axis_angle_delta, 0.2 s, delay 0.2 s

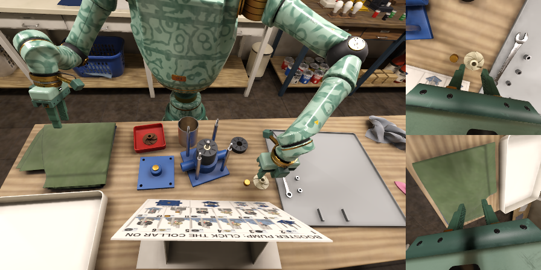R 445 -315 172, 34 -2 -94, 91 25 33, 38. L 462 378 69, -1 0 -100, -25 97 1, 38. Base. Camera 770 148 660, -59 -2 -81, -14 99 8

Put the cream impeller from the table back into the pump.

right position: 0.0 0.0 0.0
left position: -0.2 0.1 -2.0; rotation: -0.01 0.01 -1.00 0.2
